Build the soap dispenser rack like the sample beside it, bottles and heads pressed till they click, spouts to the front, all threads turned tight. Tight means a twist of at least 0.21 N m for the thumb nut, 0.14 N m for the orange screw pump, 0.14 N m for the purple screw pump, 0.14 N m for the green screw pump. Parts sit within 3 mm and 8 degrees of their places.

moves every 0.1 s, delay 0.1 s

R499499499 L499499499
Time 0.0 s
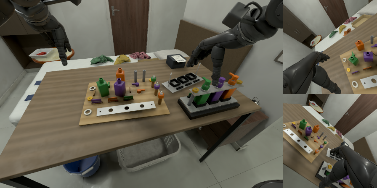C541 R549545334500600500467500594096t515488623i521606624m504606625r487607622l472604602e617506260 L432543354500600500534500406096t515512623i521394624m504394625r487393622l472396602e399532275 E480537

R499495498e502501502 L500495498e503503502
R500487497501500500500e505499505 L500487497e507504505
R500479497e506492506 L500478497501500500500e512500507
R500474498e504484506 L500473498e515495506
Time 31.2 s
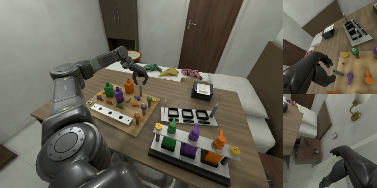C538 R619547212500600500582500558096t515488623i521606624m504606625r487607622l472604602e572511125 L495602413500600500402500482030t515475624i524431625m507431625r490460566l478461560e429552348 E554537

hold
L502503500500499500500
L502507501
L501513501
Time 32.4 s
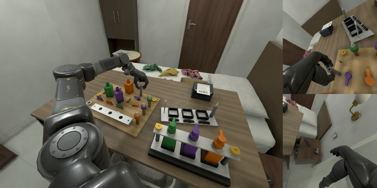C538 R619547212500600500582500558096t515488623i521606624m504606625r487607622l472604602e572511125 L495611414500600500402500482021t515470624i524435625m506434625r490460566l479461559e430553348 E554537

Lt500499500i500503500m500504500r500500501l500499500
Lt500498501i500503501r500500501l500500501
Lt500504501i500502501m500503501
Li500505500m500504500
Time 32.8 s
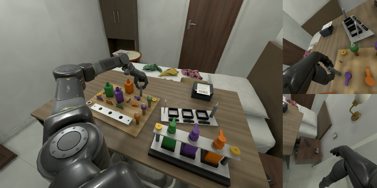C538 R619547212500600500582500558096t515488623i521606624m504606625r487607622l472604602e572511125 L495611414500600500402500482016t515468624i524438625m506438625r490460566l479461559e430553348 E554537

Lt500503500i500506500m500504500
Li500506500m500505500
Li500506500m500504500
Li500501499m500505500
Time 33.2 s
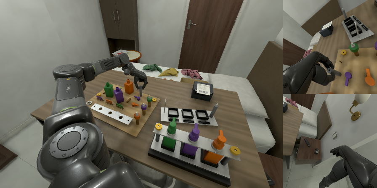C538 R619547212500600500582500558096t515488623i521606624m504606625r487607622l472604602e572511125 L495611414500600500402500482014t515472625i524444626m506443625r490460566l479461560e430553348 E554537

Li500500499m500505500
Lt500497499i500501499m500503500
Lt500492498i499505499m500500499r500500499l500500499
Lt501490498m500501498r500500497l500500497
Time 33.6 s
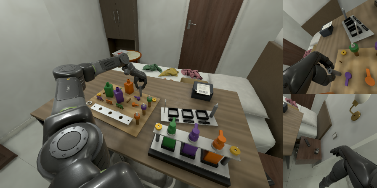C538 R619547212500600500582500558096t515488623i521606624m504606625r487607622l472604602e572511125 L495611414500600500402500482012t515472624i524445625m507446626r490460566l479461560e430553348 E554537

Lt500492498l501500497
Li499505499m499503499r500500497
Lt501492498i499506498m499504498r500500497l501499497
hold
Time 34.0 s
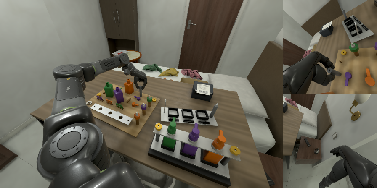C538 R619547212500600500582500558096t515488623i521606624m504606625r487607622l472604602e572511125 L495611414500600500402500482011t515471624i524445626m506445625r490460563l479461557e430553348 E554537

Lt501491498r500500497l500500498
L501498499r500500497l500500498
L501491499i498505498l500500498
L501482500r500499498l500499498
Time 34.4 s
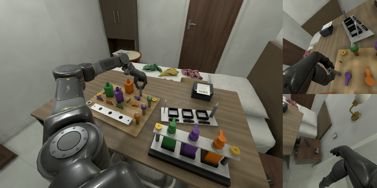C538 R619547212500600500582500558096t515488623i521606624m504606625r487607622l472604602e572511125 L495611413500600500402500482009t515470624i524446626m506446625r490460559l479460553e430553348 E554537

L501469500t501491498i498506498r500499498
L503458497t501490498l500499499
L511455488501502500500r500499499l500499499
L520458477500503500500
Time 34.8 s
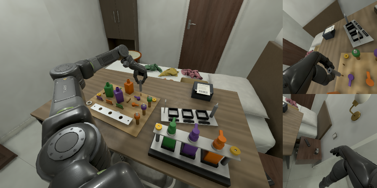C538 R619547212500600500582500558096t515488623i521606624m504606625r487607622l472604602e572511125 L496598413500600500402500482009t515470624i524446626m506446625r490459557l478459552e429552348 E554537

L528465467500503500500i498507497r499499499l500499499
L532472462500503500500r499499499
L535477459500504500500t500490497r499499499
L536481458499504500500t500489497r500499499
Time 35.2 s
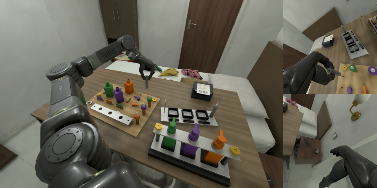C538 R619547212500600500582500558096t515488623i521606624m504606625r487607622l472604602e572511125 L507584399500600501401501486009t515470624i524446625m506446625r490458556l478458551e428551347 E554537

L537484457499504500500
L536489458500503500500m500504498r500499500
L536494459500503500500t501489497
L532500462499503500500
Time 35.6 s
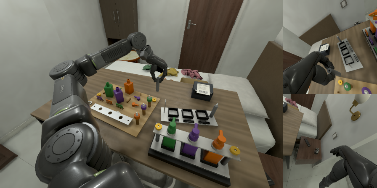C538 R619547212500600500582500558096t515488623i521606624m504606625r487607622l472604602e572511125 L521579382500600501400500491009t514470624i524446625m506446625r490457556l478458551e430550348 E554537

L523506473499503500500
L514511484
L506509493
hold
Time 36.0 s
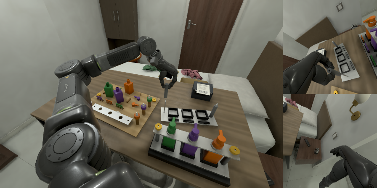C538 R619547212500600500582500558096t515488623i521606624m504606625r487607622l472604602e571511125 L529582372500600500400500494009t515470624i524446625m506446625r490457556l478458551e433550350 E554537

hold
hold
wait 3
L500500501
hold
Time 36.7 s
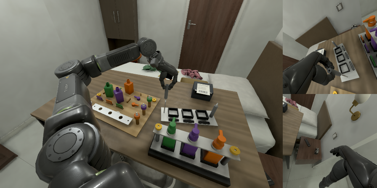C538 R619547212500600500582500558096t515488623i521606624m504606625r487607622l472604602e572511125 L529582372500600500400500494009t515470624i524446625m506446625r490457556l478458551e433550350 E554537

hold
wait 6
L502503499499500501500
L503507498e502497501
L503508498499500501500
